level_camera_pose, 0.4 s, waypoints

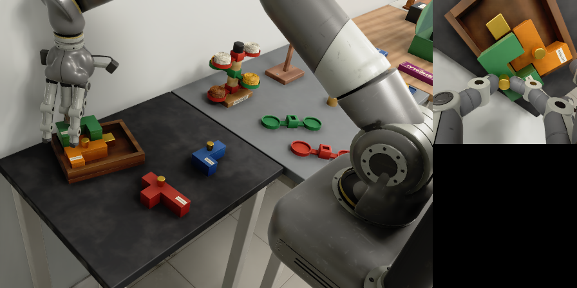R -253 607 835, 1 100 -2, -10 -2 -99, 11, tips 0 -19 175, 30 95 176, 0 15 177, -30 95 176. Camera 706, 8 61 78, 99 -13 0
R437652459501600498490498401011t500500500i500500500m500500500r500500500

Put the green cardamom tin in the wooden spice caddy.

R437654459501600498490498401000t500520491m500468483
